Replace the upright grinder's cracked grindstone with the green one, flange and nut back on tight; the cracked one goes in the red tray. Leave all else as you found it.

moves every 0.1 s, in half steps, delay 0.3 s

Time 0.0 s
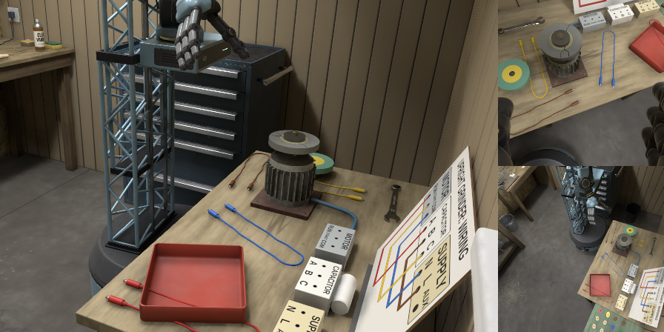C524 R483558551542579455429498429152t500408676i530590678m500590678r470590678e446418660

hold
B500500498
B501500491
B502500482
B503500472
B504500463
R498500500 B505500454
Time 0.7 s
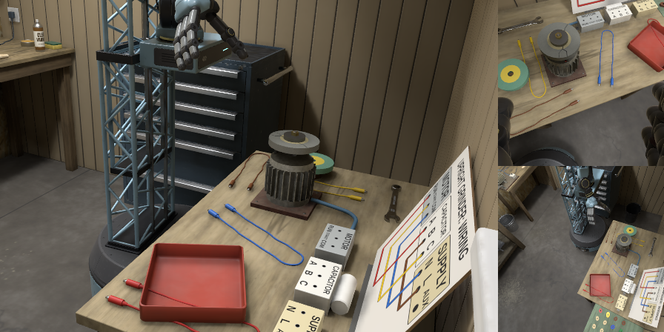C524 R481558550542579454428498430152t500408676i530590678m500590678r470590678e446418660

B506500446
R498500498 B506500439
B507500433
B507499427
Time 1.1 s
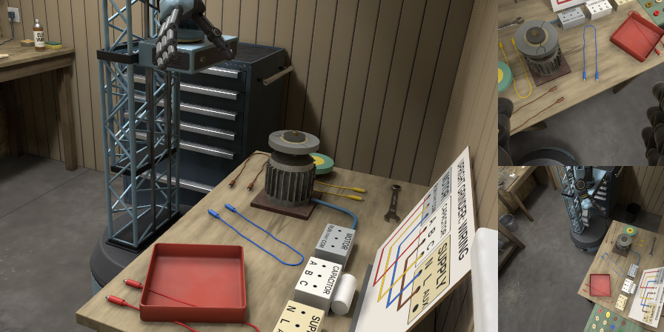C524 R470558545536579450421498439152t500408676i530590678m500590678r470590678e446418658

B508499423
B508499420
R498500500 B509499418
B509499417
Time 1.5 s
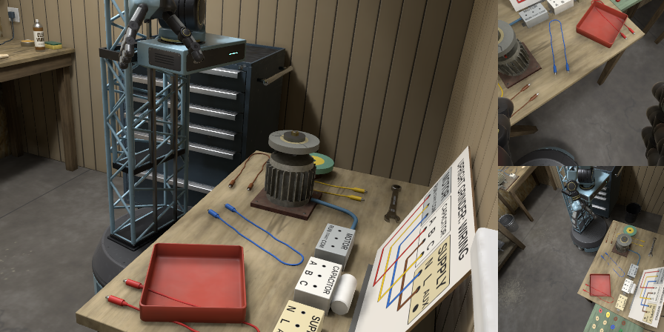C524 R447558538526579444411498455152t500408676i530590678m500590678r470590678e447418654

B509499417
B508499418
B508499421
B508499425
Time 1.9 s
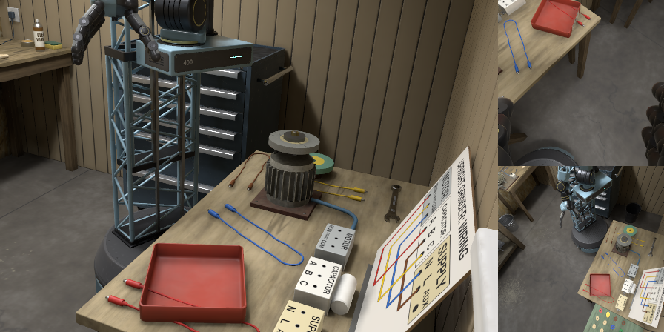C524 R420558537513579440403498476152t500408676i530590678m500590678r470590678e446418650

B508499429
R502500500 B507499435
B506500442
B505500449
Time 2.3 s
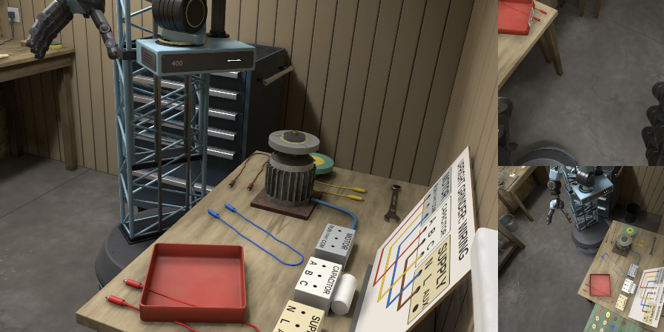C524 R394558541500579438400498498152t500408676i530590678m500590678r470590678e444418646

B504500456
B504500465
B503500475
R502500498 B502500484
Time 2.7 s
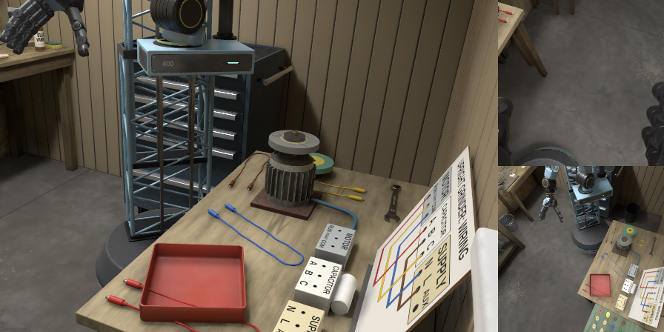C524 R377558548490579439401498514152t500408676i530590678m500590678r470590678e442418643

hold
R502498500
hold
hold
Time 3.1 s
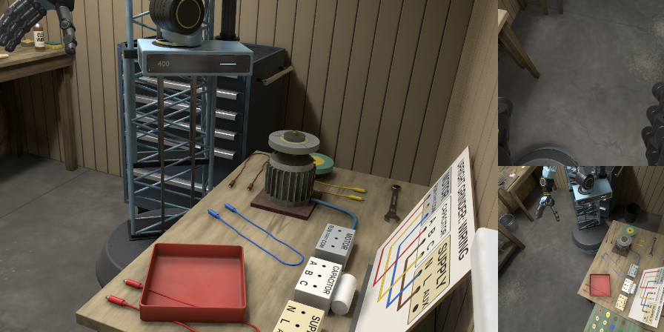C524 R370558551486579440402498520152t500408676i530590678m500590678r470590678e441418642

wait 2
Ri500503499r500503499
Ri500513494r500513494
Ri500520490r500520490
Ri500528483r500528483
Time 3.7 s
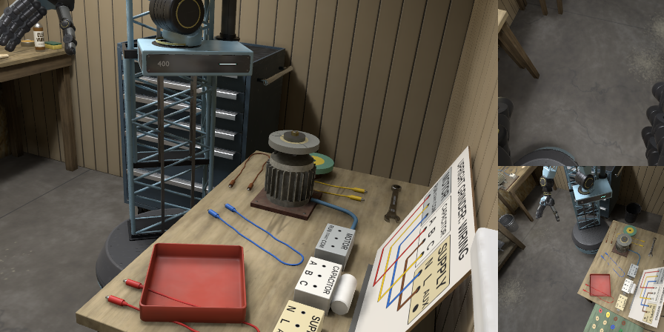C524 R370558551486579440402498520152t500408676i530590678m500590678r470590678e442418642

Ri500522485r500522485
Ri500512490r500512490
Ri500506494r500506494
Ri500504496r500504496
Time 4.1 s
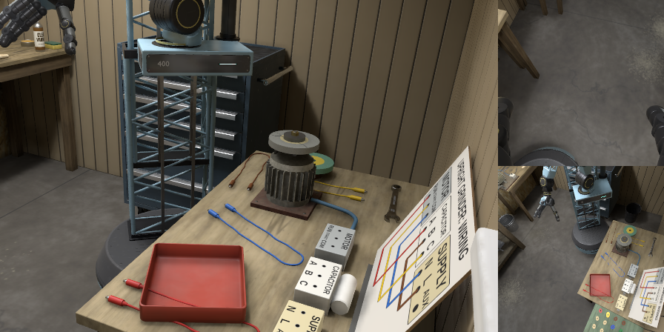C524 R370558551486579440402498520152t500407676i530615665m500590678r470615665e442418642

Ri500503497r500503497
Ri500503497r500503497
R502500498
R504500496i500503497r500503497
R506500494500498500500i500503497r500503497
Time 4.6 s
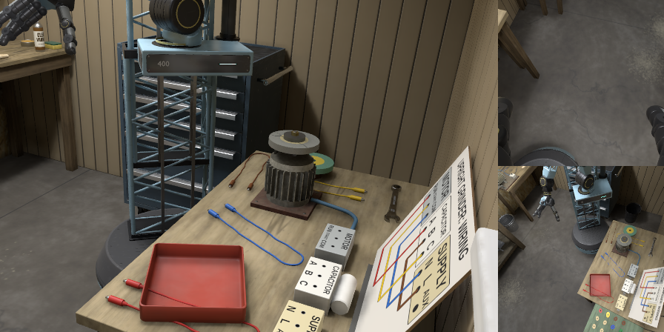C524 R370558551486579440402498520152t500407676i530619662m500590678r470619662e442418642

R508500492
R510500490502496498500
R512502488i500506495r500506495
R514502484502496498500
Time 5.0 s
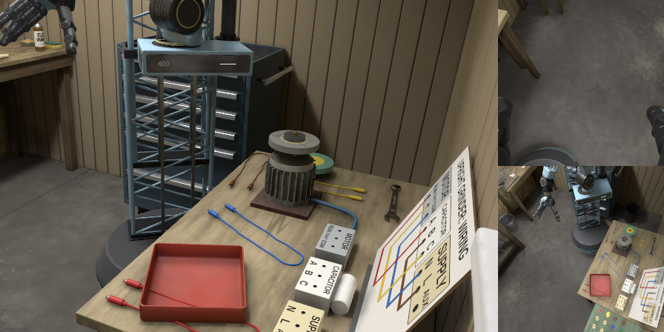C524 R371558550486579440402498520152t500407676i530616664m500590678r470616664e442418642

R518502482500496498500
R520500480502494498500i500505496r500505496
R524502480502494498500i500505496r500505496
R526502478502494496500i500505496r500505496
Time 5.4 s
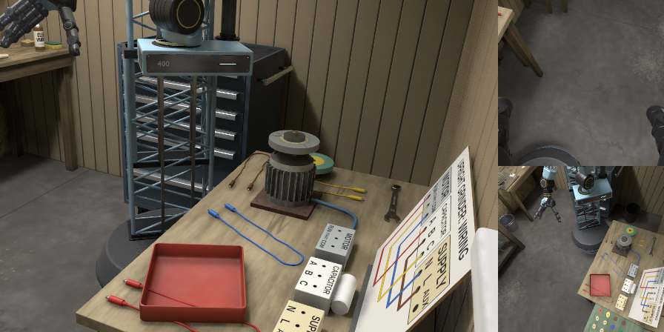C524 R374558547489580441402499517152t500407676i530618663m500590678r470618663e441418641

R528502476502494496500i500504496r500504496
R530502474502492498500
R534502472502492498500i500503497r500503497
R536502470504492496500
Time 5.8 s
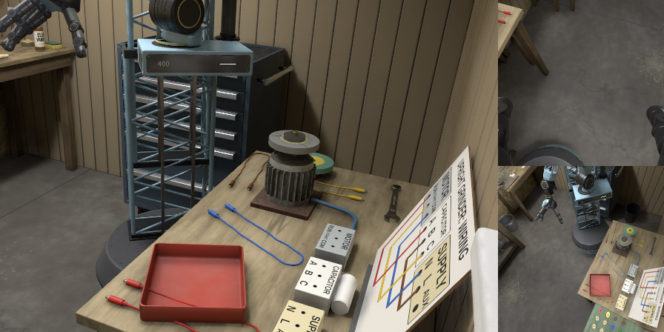C524 R379558543493581441401501514152t500407676i530623659m500590678r470623659e440418640

R538502470504492496500i500503497r500503497
R540502470504492496500i500504496r500504496
R544502470502490498500
R548502468504490498500
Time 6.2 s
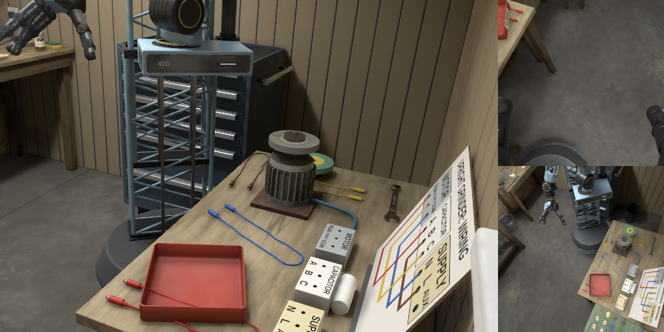C524 R386559537497582443400502508152t500407676i530622659m500590678r470622659e440419638

R550502468504490498500
R552502468504490496500
R554504468504490496500
R556504468504490498500
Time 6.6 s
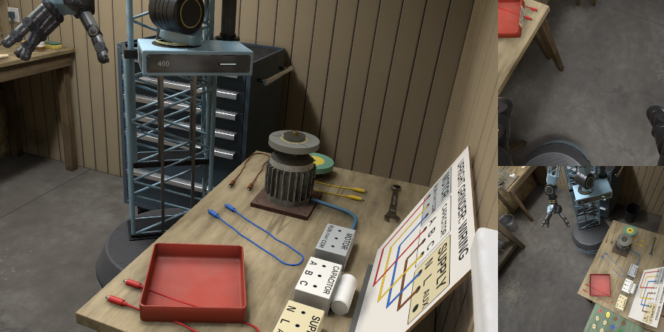C524 R395559531502584445400504502152t500407676i530621660m500590678r470621660e439419636

R560504469504488498500
R562502471504488498500
R564502473504488498500e508502482
R564502473504490500500
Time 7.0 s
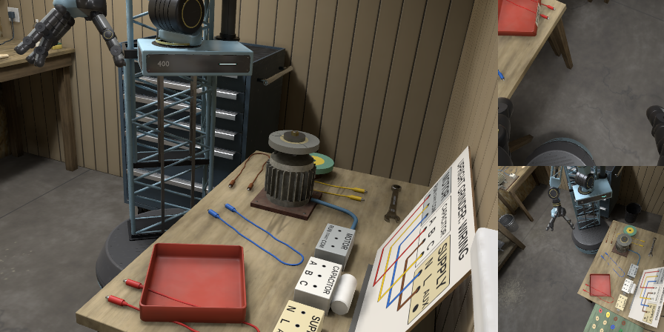C524 R406560524507585448400505495152t500407676i530621660m500590678r470621660e439419633

R576502471506488500500
R590502465506486500500
R592504465506486500500
R582504475506488500500
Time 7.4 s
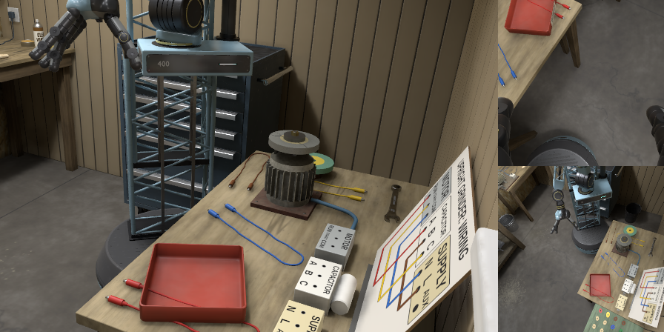C524 R416561520511586451401506489152t500407676i530621660m500590678r470621660e439419630

R572500481504488500500
R574502481504488500500
R576504483504490500500
R578502485502490500500e520502482
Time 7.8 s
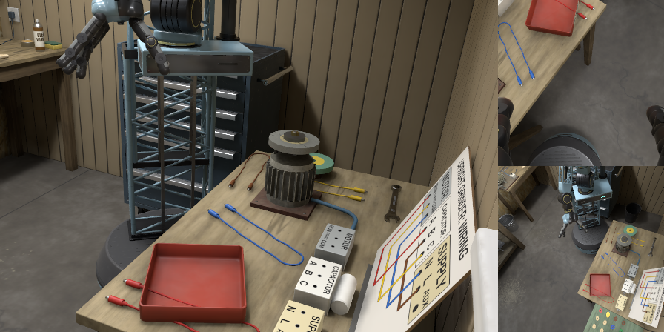C524 R434562514515589456402506481152t500407676i530622660m500590678r470621660e441420626

R578500487502490500500e522502486
R586500487502488502500
R586502489502488502500
R578500493502490502500
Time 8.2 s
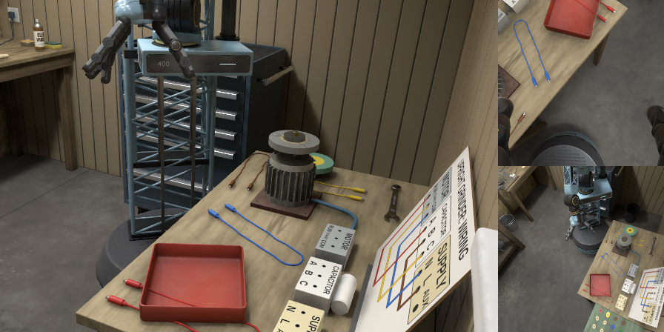C524 R448562510517590459404506474152t500407676i530622660m500590678r470621660e443420623

R576500495502490502500
R580502497502490502500
R580502499500490502500
R578500501500490500500
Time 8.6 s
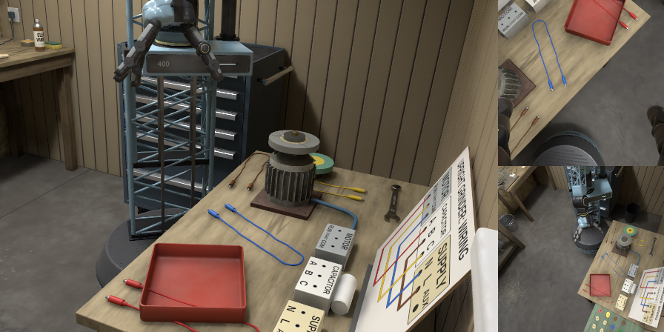C524 R465562508518591462406505467152t500407676i530622660m500590678r470621660e447421620

R576500503500490500500
R574500505500490502500
R574498507500492502500
R572498507500492500500
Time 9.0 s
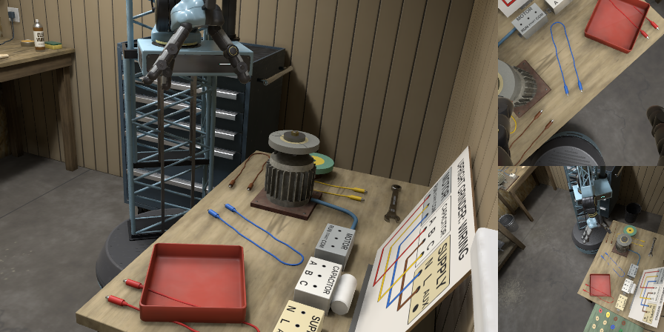C524 R481563508520591464408504460152t500407676i530622660m500590678r470621660e451422617

R570500509500492500500
R568500511498492502500
R566498513498492502500
R564498513498492500500
